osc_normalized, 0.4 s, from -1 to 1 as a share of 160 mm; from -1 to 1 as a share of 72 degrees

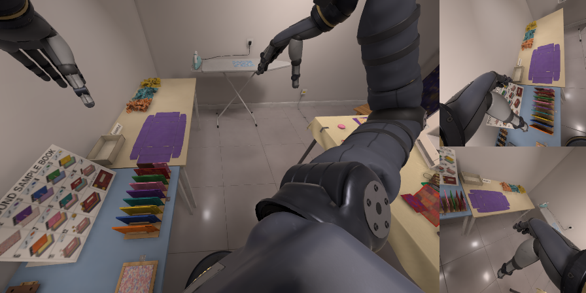R 325 -452 578, 0 0 -100, 100 0 0, 96, tips 15 -12 123, 21 106 124, 4 106 125, -13 107 122, -28 104 102. L 512 -27 609, 0 0 -100, -100 0 0, 96, tips 15 12 123, 21 -106 124, 4 -106 125, -13 -107 122, -28 -104 102. Base. Head -41 48. Camera 110 -52 754, 50 -44 -74, -66 -76 0

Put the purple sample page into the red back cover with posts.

[0.000, 0.000, 0.000, 0.000, 0.000, 0.000, -1.00, 0.000, 0.000, 0.000, 0.000, 0.000, 0.000, 0.000, 0.000, 0.000, 0.000, 0.000, 0.000, 0.000, 0.000, 0.000, 0.000, 0.000, 0.000, 0.000, 0.000, 0.000, -1.00, 0.000, 0.000, 0.000, 0.000, 0.000, 0.000, 0.000, 0.000, 0.000, 0.000, 0.000, 0.000, 0.000, 0.000, 0.000, 0.250, 0.027, 0.178, 0.000, 0.000]
